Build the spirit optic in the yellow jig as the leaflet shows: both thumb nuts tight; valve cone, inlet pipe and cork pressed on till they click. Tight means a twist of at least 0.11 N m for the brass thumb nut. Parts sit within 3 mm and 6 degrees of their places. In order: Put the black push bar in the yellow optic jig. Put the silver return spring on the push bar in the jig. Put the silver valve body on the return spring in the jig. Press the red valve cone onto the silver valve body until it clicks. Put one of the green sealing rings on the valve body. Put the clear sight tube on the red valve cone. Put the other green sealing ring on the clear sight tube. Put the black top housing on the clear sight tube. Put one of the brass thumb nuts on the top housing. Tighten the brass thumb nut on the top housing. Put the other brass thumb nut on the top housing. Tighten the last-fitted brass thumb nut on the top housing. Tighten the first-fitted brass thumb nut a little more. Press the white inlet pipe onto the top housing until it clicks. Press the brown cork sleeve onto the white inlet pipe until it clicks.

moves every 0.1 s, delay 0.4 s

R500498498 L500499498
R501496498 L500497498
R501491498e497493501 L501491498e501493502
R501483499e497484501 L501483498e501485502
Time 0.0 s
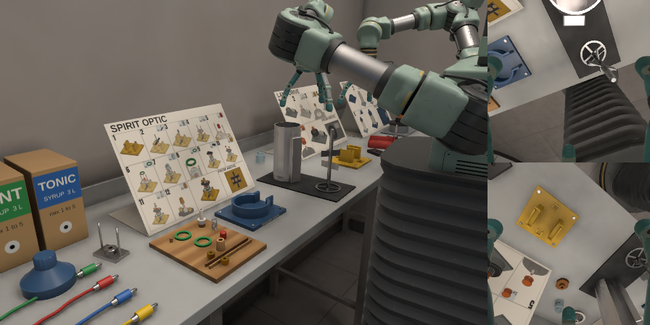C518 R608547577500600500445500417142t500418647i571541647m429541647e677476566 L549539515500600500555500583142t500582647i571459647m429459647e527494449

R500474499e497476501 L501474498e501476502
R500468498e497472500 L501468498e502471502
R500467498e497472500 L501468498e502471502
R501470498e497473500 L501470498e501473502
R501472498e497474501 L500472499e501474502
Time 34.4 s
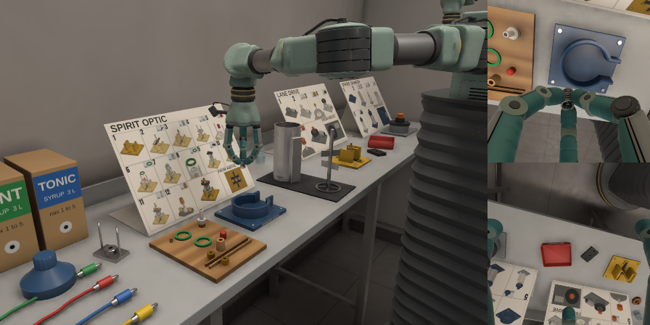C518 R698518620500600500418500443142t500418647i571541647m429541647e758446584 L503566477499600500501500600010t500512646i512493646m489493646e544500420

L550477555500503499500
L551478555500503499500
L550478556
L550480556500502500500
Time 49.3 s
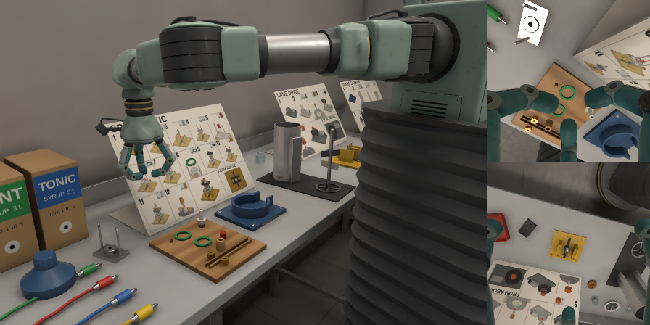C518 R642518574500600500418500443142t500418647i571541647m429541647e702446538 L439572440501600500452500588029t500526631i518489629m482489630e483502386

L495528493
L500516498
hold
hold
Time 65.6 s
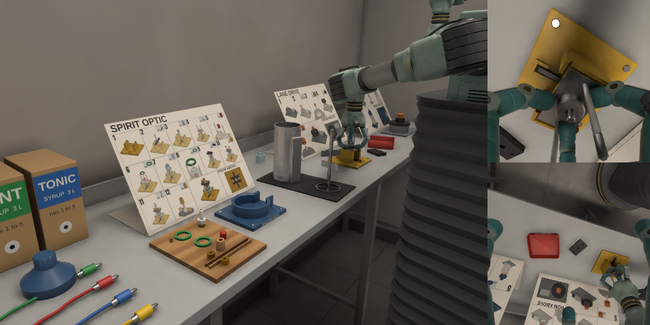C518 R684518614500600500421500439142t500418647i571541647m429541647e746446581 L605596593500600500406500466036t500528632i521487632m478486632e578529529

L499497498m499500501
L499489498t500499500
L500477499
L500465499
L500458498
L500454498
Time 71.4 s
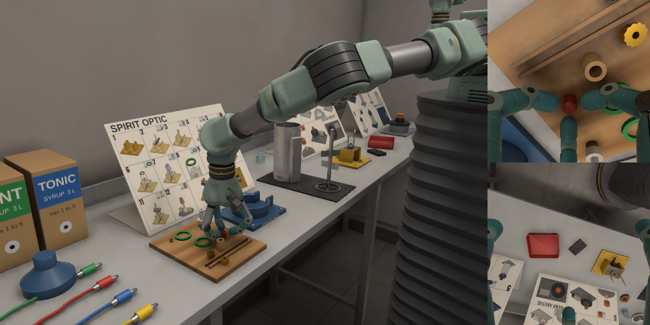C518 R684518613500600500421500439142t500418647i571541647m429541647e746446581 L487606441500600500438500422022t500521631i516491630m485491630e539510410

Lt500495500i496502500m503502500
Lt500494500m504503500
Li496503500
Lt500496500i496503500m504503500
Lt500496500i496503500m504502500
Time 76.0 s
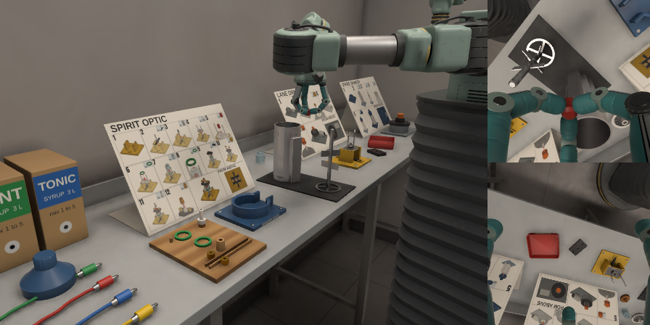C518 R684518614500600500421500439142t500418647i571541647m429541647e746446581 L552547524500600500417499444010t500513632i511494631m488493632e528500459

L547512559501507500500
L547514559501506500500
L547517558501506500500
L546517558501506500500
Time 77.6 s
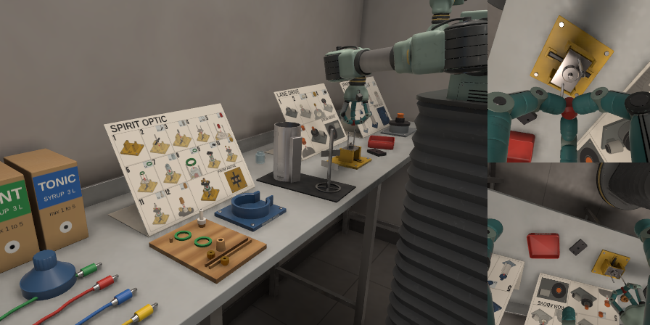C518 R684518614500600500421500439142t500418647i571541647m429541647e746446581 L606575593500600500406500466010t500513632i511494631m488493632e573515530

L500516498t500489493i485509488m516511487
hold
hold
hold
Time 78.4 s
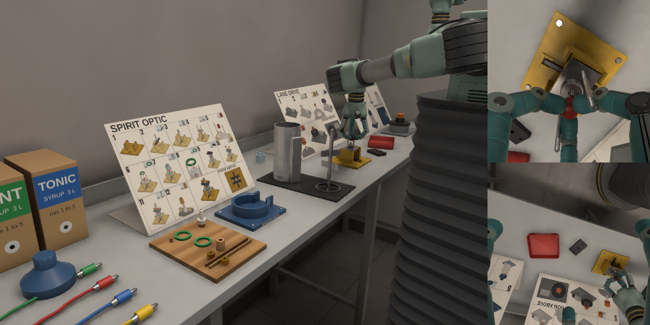C518 R684518614500600500421500439142t500418647i571541647m429541647e746446581 L606587593500600500406500466010t500513632i511494632m487493632e575523529

L499499497
hold
hold
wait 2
L499500499
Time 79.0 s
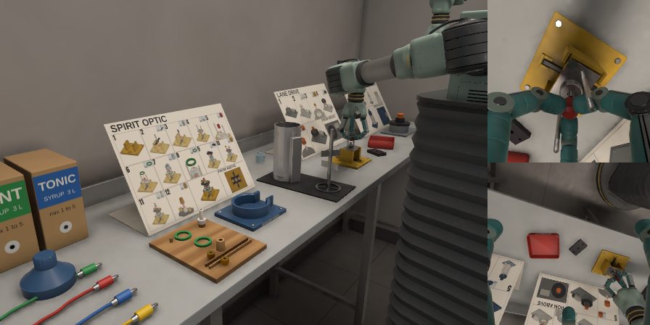C518 R684518614500600500421500439142t500418647i571541647m429541647e746446581 L606588593500600500406500466010t500513632i511494632m487493632e575523529

L499501499
L499503499
L500505498
L500506498
L500505498
L500503498
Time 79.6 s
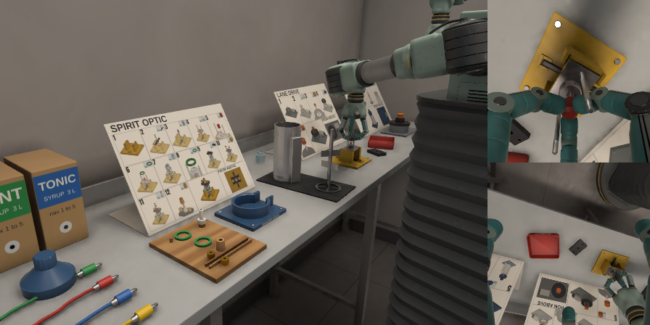C518 R684518614500600500421500439142t500418647i571541647m429541647e746446581 L605588593500600500406500466010t500513632i511494632m487493632e575523529

hold
hold
hold
L499501498
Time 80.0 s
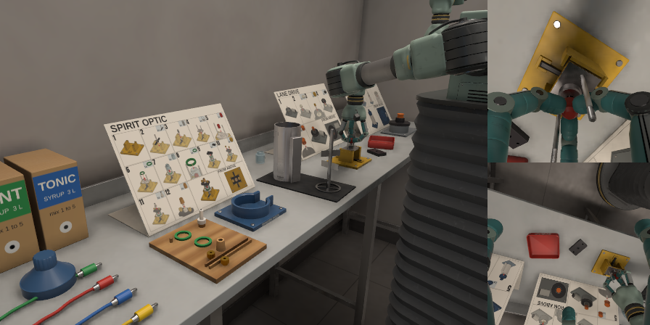C518 R684518614500600500421500439142t500418647i571541647m429541647e746446581 L605590593500600500406500466010t500513632i511494632m487493632e576525529

L499504498
L499506498
L500507498
hold
L500506498
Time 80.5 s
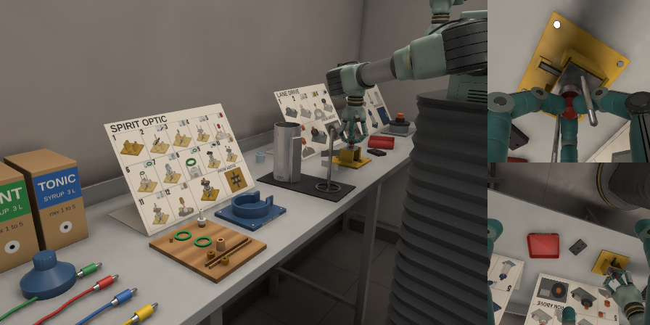C518 R684518614500600500421500439142t500418647i571541647m429541647e746446581 L605591593500600500406500466010t500513632i511494632m487493632e576525529

hold
hold
L499503498
L499500498
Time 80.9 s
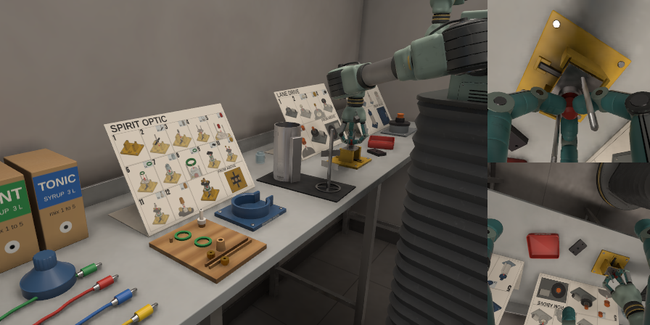C518 R685518613500600500421500439142t500418647i571541647m429541647e746446581 L605592593500600500406500466010t500513632i511494631m487493631e576526529

L499497498
L500494498
L500494498
hold
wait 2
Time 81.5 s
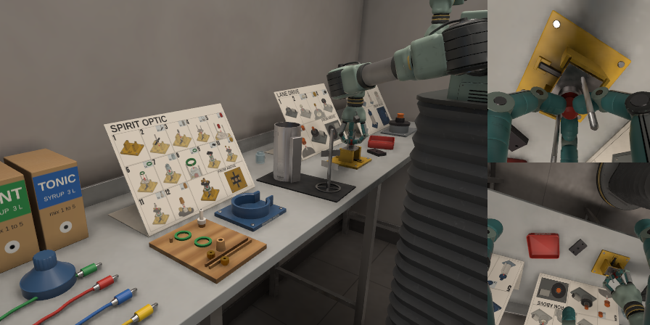C518 R684518614500600500421500439142t500418647i571541647m429541647e746446581 L605591593500600500406500466010t500513632i511494632m487494632e576525529

hold
L500497498
hold
L500497498
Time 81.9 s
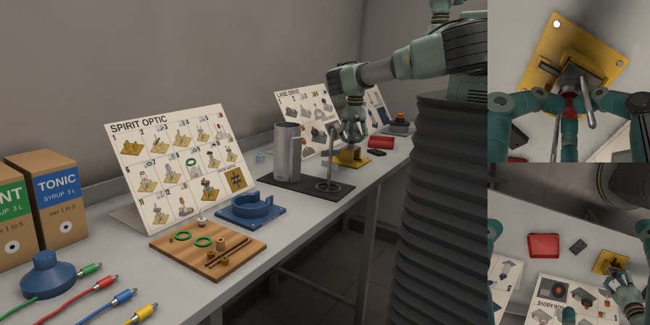C518 R684518614500600500421500439142t500418647i571541647m429541647e746446581 L605591593500600500406500466010t500513632i510494632m487494632e576525529

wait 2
L500492498
L500488498
L500489498
Li486509488m517511486
hold
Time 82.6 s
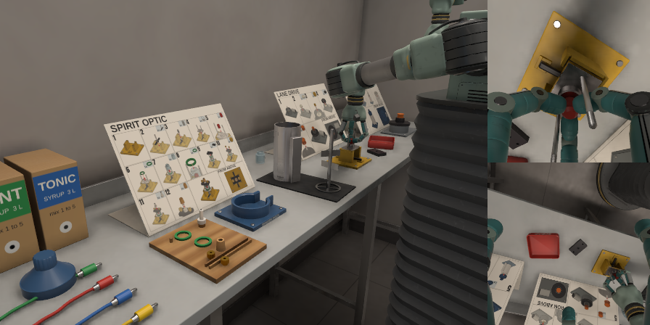C518 R684518614500600500421500439142t500418647i571541647m429541647e746446581 L605590593500600500406500466010t500513632i510494632m487494632e575524529

hold
L500499499
L500501499
L500503499
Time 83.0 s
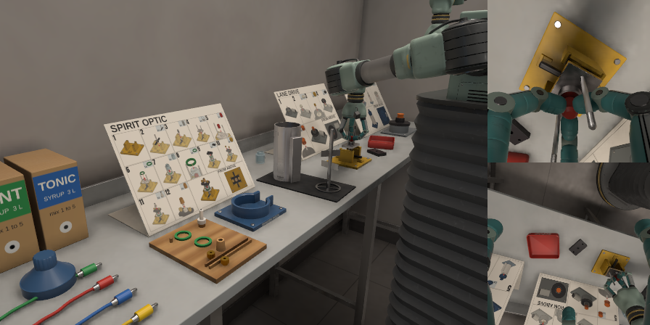C518 R684518614500600500421500439142t500418647i571541647m429541647e746446581 L605588593500600500406500466010t500513632i511495632m488494632e575523529

L500505499
L500505499
L500505498
hold
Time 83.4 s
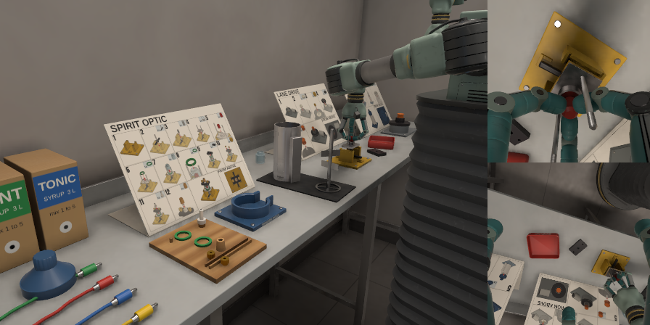C518 R684518614500600500421500439142t500418647i571541647m429541647e746446581 L605589593500600500406500466010t500514632i511495632m488494632e575523529

hold
L500497498e503503500
L500494498
L500490498
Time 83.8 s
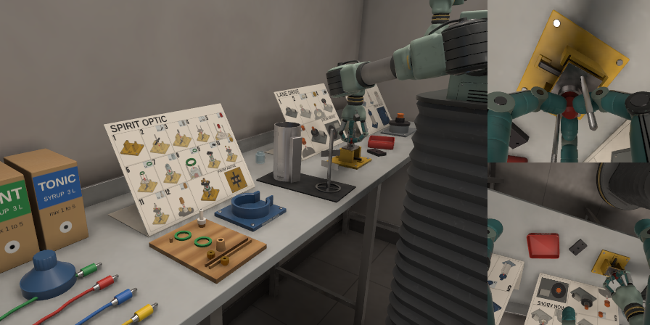C518 R684518614500600500421500439142t500418647i571541647m429541647e746446581 L605590593500600500406500466010t500514632i511495632m488494632e576524529

L500489498
L500491498
hold
hold
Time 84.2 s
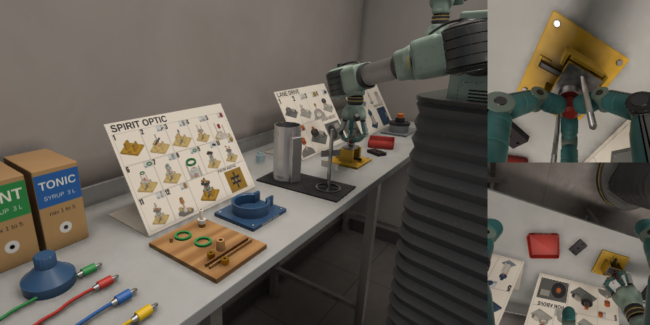C518 R684518614500600500421500439142t500418647i571541647m429541647e746446581 L605589593500600500406500466010t500514632i511495632m488494632e576525529

hold
L499499499501500500500
L499501499502500499500
L499502498
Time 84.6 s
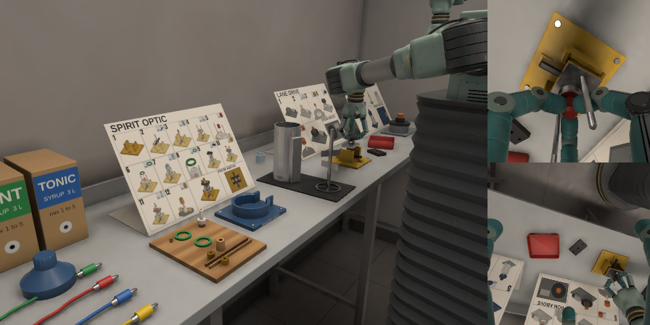C518 R684518614500600500421500439142t500418647i571541647m429541647e746446581 L605587593500600500406500466010t500514632i511495632m488494632e575524529

L500503498
L500502498501499500500
L500503498
L500503498
L500503498
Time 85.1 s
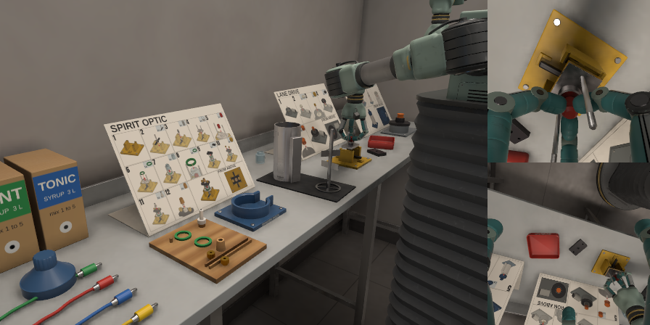C518 R684518614500600500421500439142t500418647i571541647m429541647e746446581 L605589593501600501406501466010t500514632i511495632m488494632e575525528

L500503498
L500503499
hold
hold
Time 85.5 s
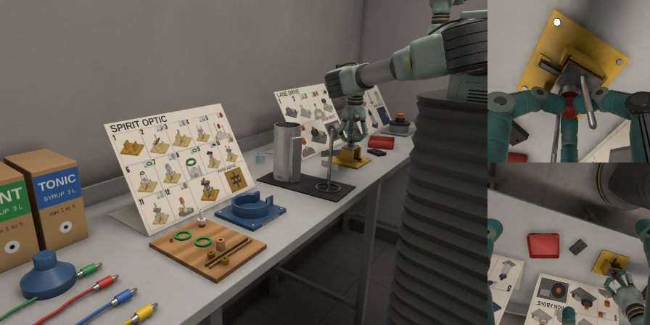C518 R684518614500600500421500439142t500418647i571541647m429541647e746446581 L605590593501600502406501465010t500514632i511495632m488494632e575526528

hold
L499500499
L499498499
L499496499
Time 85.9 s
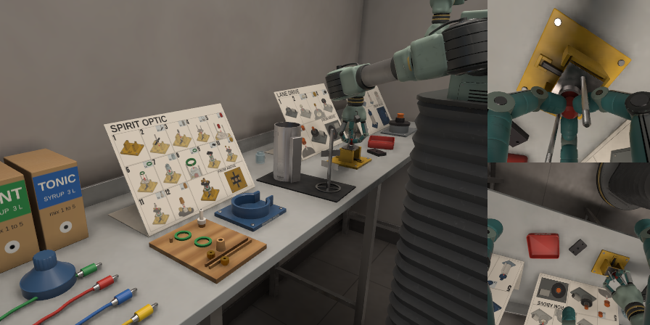C518 R685518614500600500421500439142t500418647i571541647m429541647e746446581 L605591593501600502406501466010t500513632i511495632m488494632e575526528

L499496498
L499496498
hold
hold
Lt499488492i486508489m517511485
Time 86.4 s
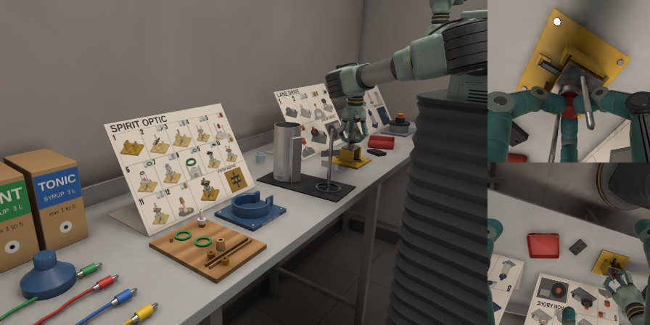C518 R684518614500600500421500439142t500418647i571541647m429541647e746446581 L605590593501600502406501466010t500514632i511495632m488494632e575526528

hold
hold
L501498498
L501498498500500499500
hold
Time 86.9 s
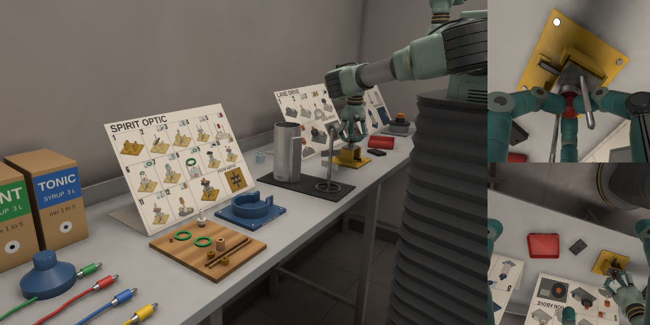C518 R684518614500600500421500439142t500418647i571541647m429541647e746446581 L605590593501600502406501466010t500513632i511495632m488494632e575526528

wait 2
L500500498
L500501498
L500503498
L500503498
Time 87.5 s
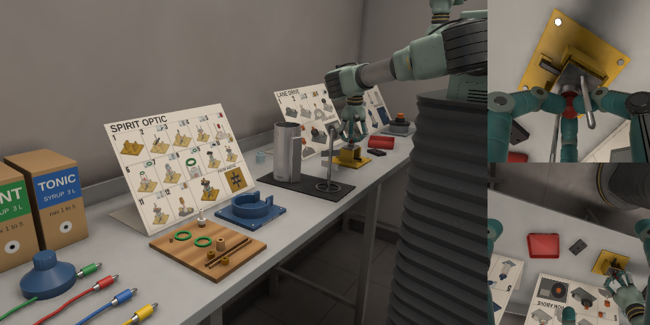C518 R684518614500600500421500439142t500418647i571541647m429541647e746446581 L605590593502600502406502466010t500514632i511495632m488494632e575526528

L500503498
hold
L499502499
L499502499499499500500
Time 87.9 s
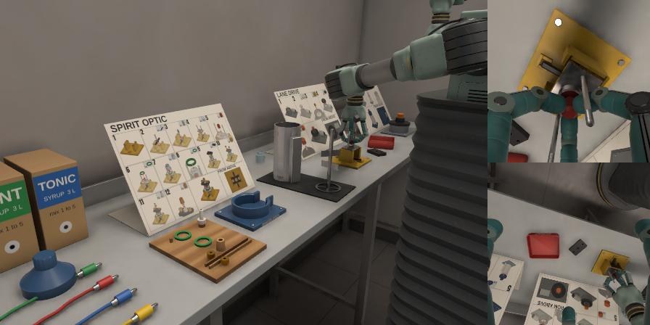C518 R685518614500600500421500439142t500418647i571541647m429541647e746446581 L605591593502600502406502466010t500513632i511495632m488494632e575526528

hold
hold
L499500498
L499498498t499488493m516511486
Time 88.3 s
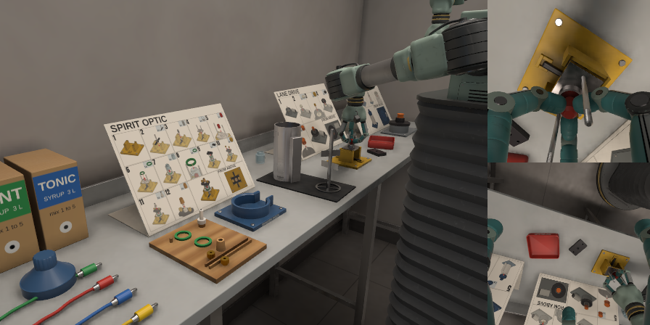C518 R685518614500600500421500439142t500418647i571541647m429541647e746446581 L606591593501600502406502465010t500513632i511495632m488493632e575526528

L499497498
L499496498
Lt499488492i486508488m516512485
L500496497
hold
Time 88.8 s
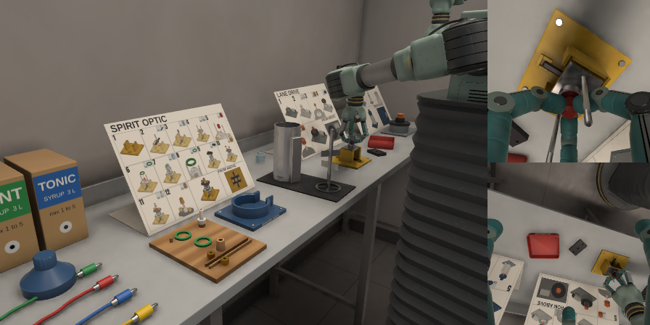C518 R684518614500600500421500439142t500418647i571541647m429541647e746446581 L605590593501600502406502465010t500513632i511495632m488494632e575526528

hold
hold
hold
hold
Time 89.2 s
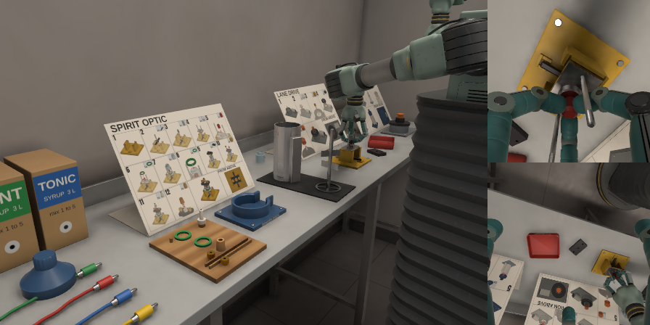C518 R684518614500600500421500439142t500418647i571541647m429541647e746446581 L605590593501600501406502465010t500514632i511495632m488494632e575526528

L500499499500500499500
L500500499
L500501498
hold
hold
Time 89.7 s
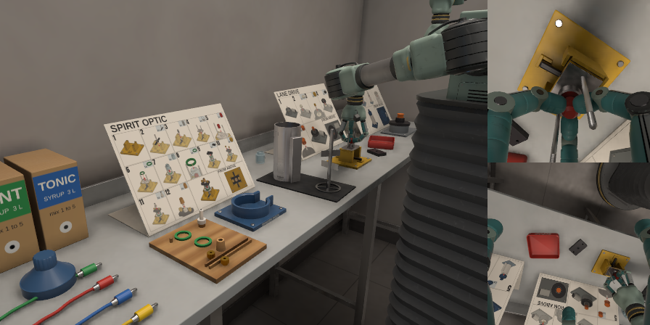C518 R684518614500600500421500439142t500418647i571541647m429541647e746446581 L605590593501600501406502465010t500514632i511495632m488494632e575526528

L500497498
L500495498
hold
hold
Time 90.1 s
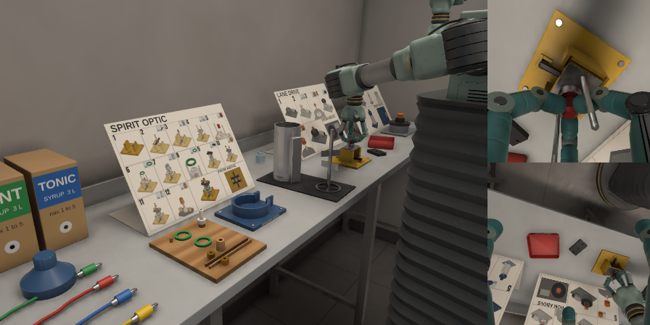C518 R684518614500600500421500439142t500418647i571541647m429541647e746446581 L605590593502600501406503465010t500514632i511495632m488494632e575526528

hold
hold
L499498499
hold
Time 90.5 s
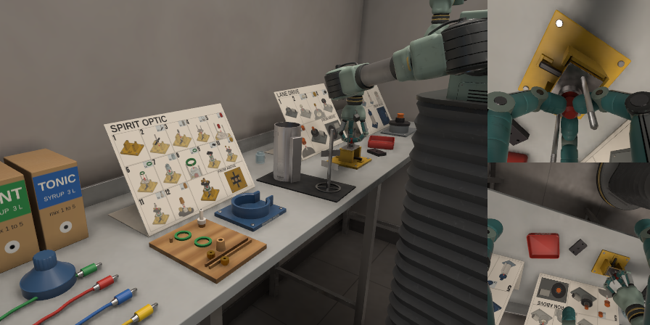C518 R684518614500600500421500439142t500418647i571541647m429541647e746446581 L605590593502600501406503465010t500514632i511495632m488494632e575526528

L499499500
hold
hold
L500499498
hold
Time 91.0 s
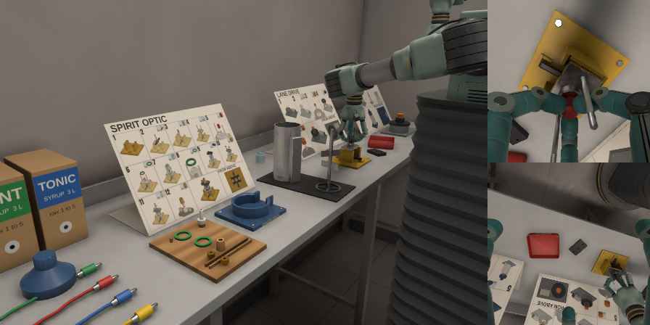C518 R684518614500600500421500439142t500418647i571541647m429541647e746446581 L605590593502600501406503465010t500514632i511495632m488494632e575526528

L501499497
hold
L500499498t499488492i487508489
hold
L499498499
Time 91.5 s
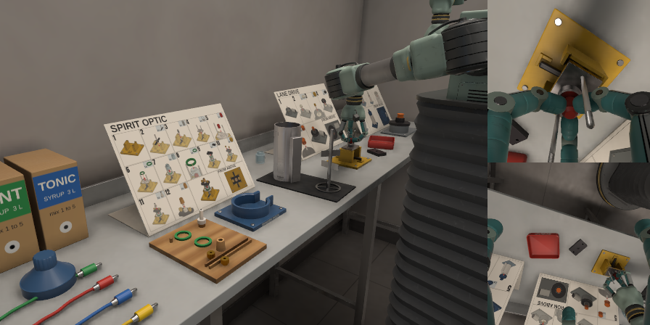C518 R684518614500600500421500439142t500418647i571541647m429541647e746446581 L605590593502600501406503465010t500514632i511495632m488494632e575526528

hold
L500499498
hold
L500500498
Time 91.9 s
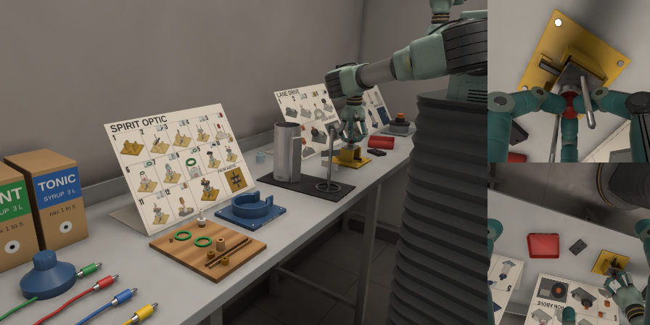C518 R684518614500600500421500439142t500418647i571541647m429541647e746446581 L605590593502600501406503465010t500514632i511495632m488494632e575526528

hold
hold
L500498498
L500496498
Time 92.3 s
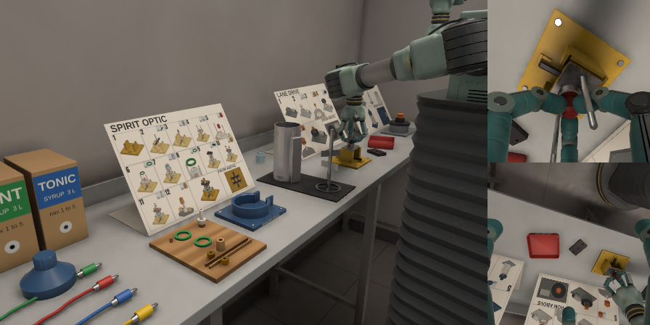C518 R684518614500600500421500439142t500418647i571541647m429541647e746446581 L605590593502600501406503465010t500514632i511495632m488494632e575526528

L500496498500501501500
hold
L500497497
L499498497
hold
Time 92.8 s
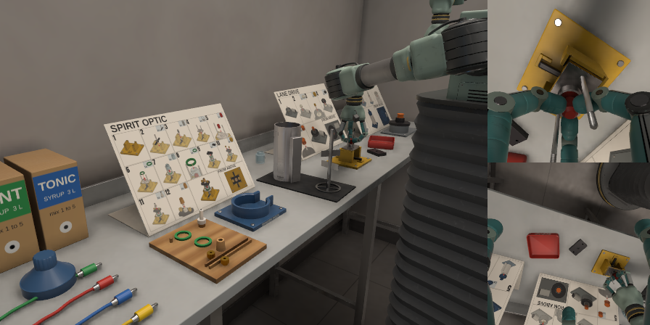C518 R684518614500600500421500439142t500418647i571541647m429541647e746446581 L605590593502600501406502465010t500514632i511495632m488494632e575526528

L500499499
L500500499
L500501498
hold
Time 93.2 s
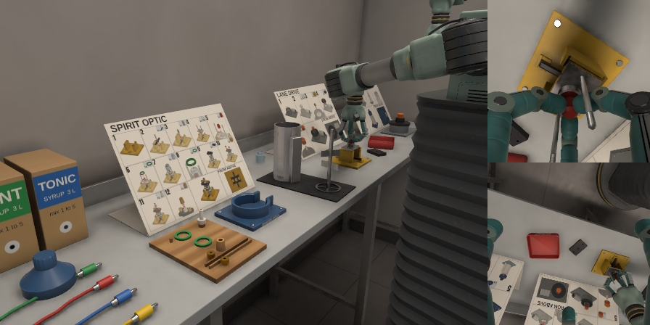C518 R684518614500600500421500439142t500418647i571541647m429541647e746446581 L605590593501600501406502465010t500514632i511495632m488494632e575526528

hold
L500499498
L500497498
L501497498
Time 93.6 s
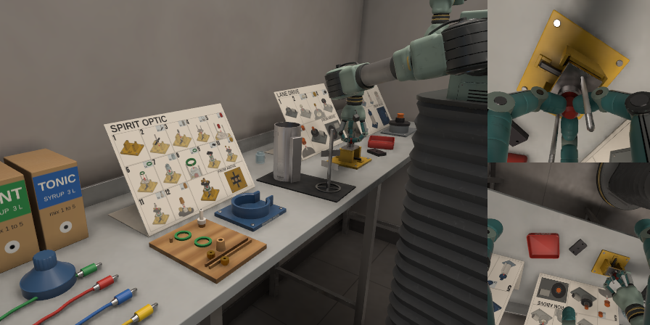C518 R685518614500600500421500439142t500418647i571541647m429541647e746446581 L605590593501600501406502466010t500514632i511495632m488494632e575526528

hold
Lt499488492i488508490m517512484
hold
L500498498
L500499498
hold
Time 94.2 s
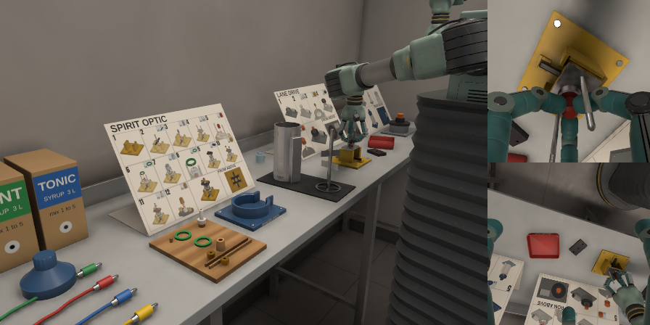C518 R684518614500600500421500439142t500418647i571541647m429541647e746446581 L605590593501600501406502465010t500514632i511495632m488494632e575526528

L500500498
hold
L500500498
hold
hold
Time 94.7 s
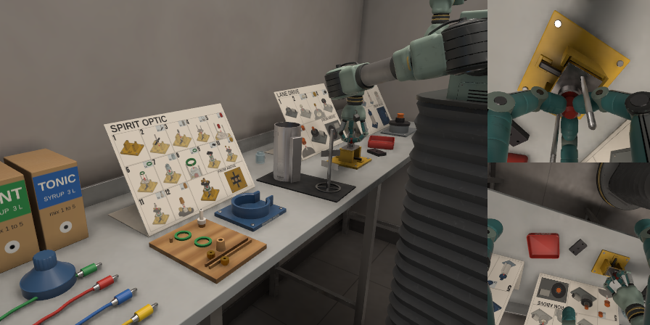C518 R684518614500600500421500439142t500418647i571541647m429541647e746446581 L605590593501600501406502465010t500514632i511495632m488494632e575526528

L500499499
L500498499
hold
hold
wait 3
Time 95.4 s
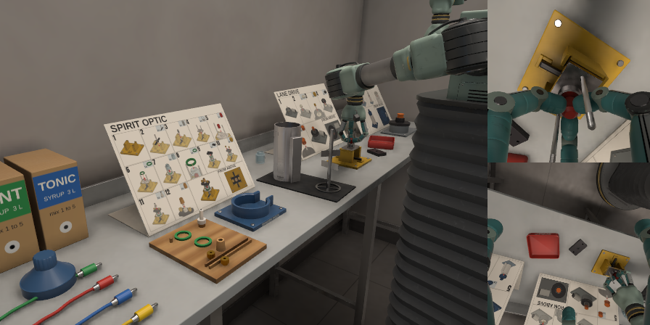C518 R684518614500600500421500439142t500418647i571541647m429541647e746446581 L605590593501600501406502465010t500514632i511495632m488494632e575526528

hold
L501499499
hold
hold
L500499498
L499500498
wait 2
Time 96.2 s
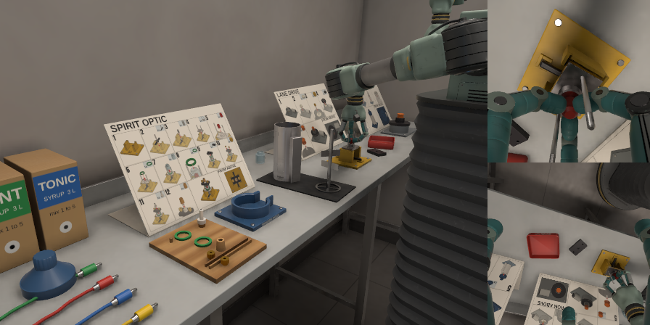C518 R684518614500600500421500439142t500418647i571541647m429541647e746446581 L605590593501600501406502465010t500514632i511495632m488494632e575526528

L499499498500500499500
L500498497
L500498497499500498500
hold
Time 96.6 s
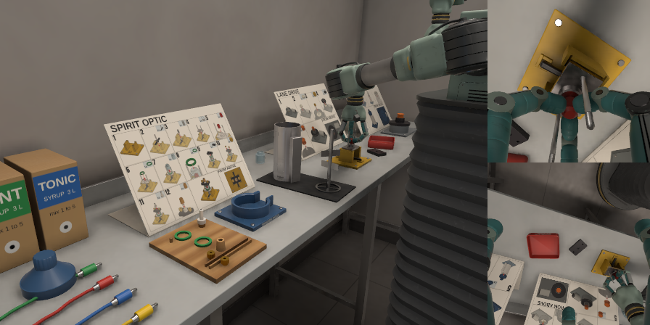C518 R685518614500600500421500439142t500418647i571541647m429541647e746446581 L605590593501600501406502466010t500514632i511495632m488494632e575526528

L500498498498500498500
hold
hold
L500498497500500499500
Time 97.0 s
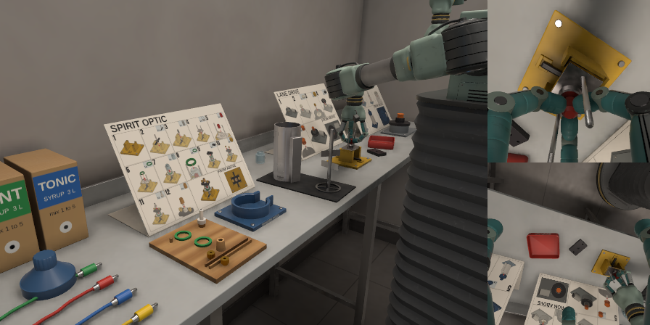C518 R684518614500600500421500439142t500418647i571541647m429541647e746446581 L605590593503600500406503465010t500514632i511495632m488494632e575526528

hold
hold
L500499499
L501499499
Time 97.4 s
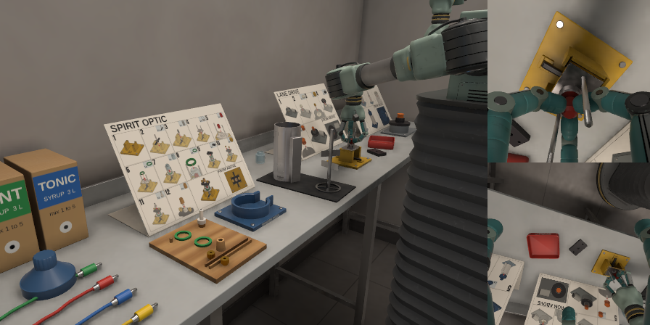C518 R684518614500600500421500439142t500418647i571541647m429541647e746446581 L605590593504600499406503465010t500514632i511495632m488494632e575526528

hold
hold
L500498498
L500498498500500501500
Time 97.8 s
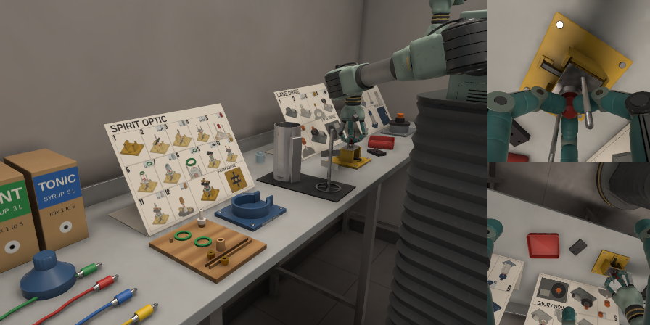C518 R684518614500600500421500439142t500418647i571541647m429541647e746446581 L605590593505600499406504465010t500514632i511495632m488494632e575526528

L499498498501500501500
L500498498502500502500
hold
L500499498
hold
